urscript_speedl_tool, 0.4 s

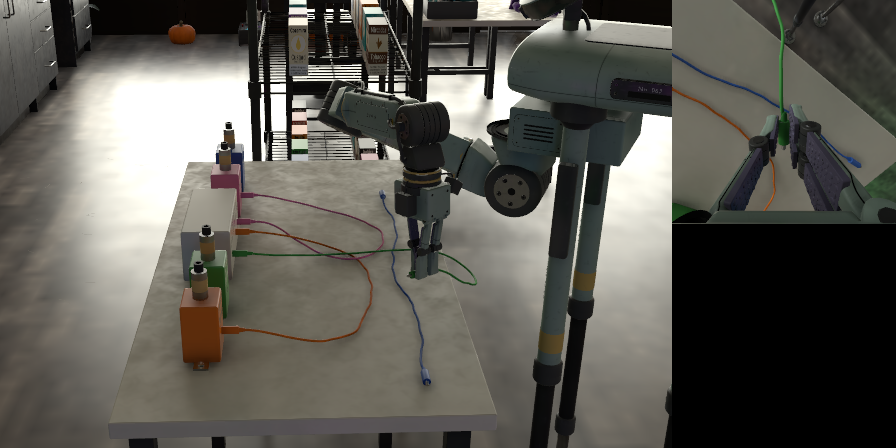R 147 698 1425, 3 100 -6, 62 -7 -78, 11. Base. Camera 793, 0 40 92, 100 0 0

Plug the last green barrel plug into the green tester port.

speedl(in_tool([-0.182, -0.134, -0.005, -0.12, -0.05, 0.52]), a=5)
rq_move(254)
set_base([0.000, 0.000, 0.000])
